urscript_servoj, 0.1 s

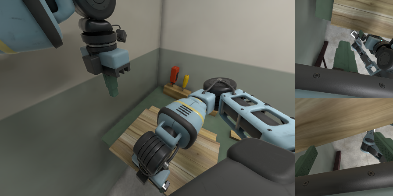R joints 107 30 -99 138 -108 86 -6, 297 -89 61, 4 3 -100, -90 -42 -4, 110. L joints 144 2 -90 76 116 -97 17, 463 -52 340, -1 0 -100, -85 -53 0, 0. Torso joints 406. Base. Head -25 40. Camera 191 -36 531, 69 -32 -64, -42 -91 0
servoj([1.8724, 0.5270, -1.7303, 2.4090, -1.8890, 1.5042, -0.1068]) # right
rq_move(0) # right
servoj([2.5052, 0.0349, -1.5786, 1.3218, 2.0306, -1.6952, 0.3032]) # left
rq_move(255) # left
set_torso([0.406])
set_base([0.000, 0.000, 0.0000])
set_head([-0.4338, 0.7006])

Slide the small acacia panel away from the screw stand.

servoj([1.8553, 0.4204, -1.7468, 2.3728, -1.8838, 1.5169, -0.1481]) # right
servoj([2.5048, 0.0344, -1.5788, 1.3223, 2.0301, -1.6941, 0.3041]) # left
set_base([0.000, 0.000, -0.0001])
